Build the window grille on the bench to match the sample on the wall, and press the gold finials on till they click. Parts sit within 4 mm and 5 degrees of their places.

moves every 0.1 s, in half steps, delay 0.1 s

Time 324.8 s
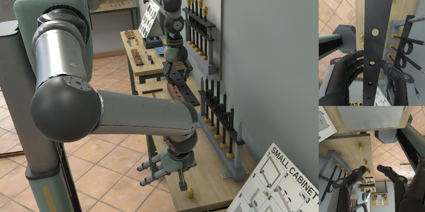C529 R496655428491587549402500481024t500478645i523602629m500520647r477603629e456553348 L507629539500600500598500519035t500528645i523475647m500475647r477475647e475530602

L529442415e534460423
L521452433e525478441
L512464455e516484457
L504478480e507490477
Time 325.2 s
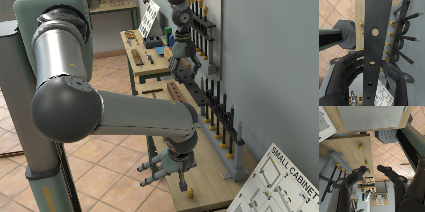C529 R496655427490586549402500481024t500478645i523602629m500520647r477603629e457552348 L513619522500600501598500519035t500528645i523475647m500475647r477475647e483521585

Le502498492
hold
hold
hold
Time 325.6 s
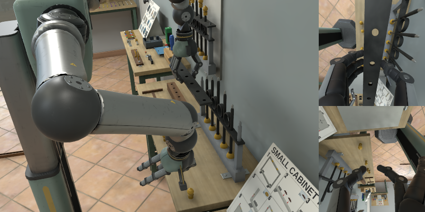C529 R496655428491587549402500481024t500478645i523602629m500520647r477603629e457552348 L514618521500600500598500519035t500528645i523475647m500475647r477475647e484521583

hold
L496492501
L495494503
hold
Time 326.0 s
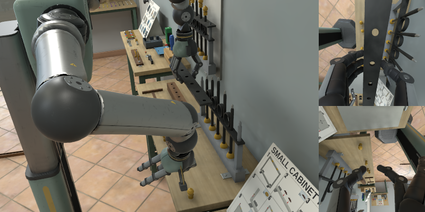C529 R496655428491587549402500481024t500478645i523602629m500520647r477603629e457552348 L514618520500600500598500519035t500528645i523475647m500475647r477475647e484521583

R497498503
hold
hold
L536492507
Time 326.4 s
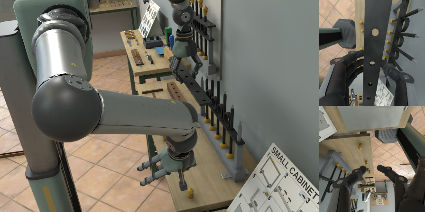C529 R496655428491587549402500481024t500478645i523602629m500520647r477603629e457553348 L514619521500600500598500519035t500528645i523475647m500475647r477475647e484521583

L576492513e513502473
L593492518e516500463
L589492517500500500500e517502459
L587492516e519504453
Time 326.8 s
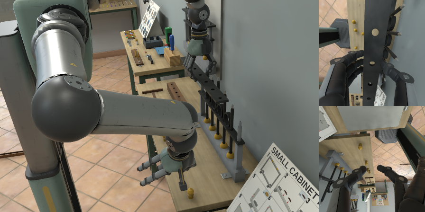C529 R496655428490587549402500481024t500478645i523602629m500520647r477603629e457553348 L533619524499600500598501519035t500528645i523475647m500475647r477475647e487522577

L581492515501500498500e520508450
L551502512e516512463
L519512506e510514480
L501520503e507516490
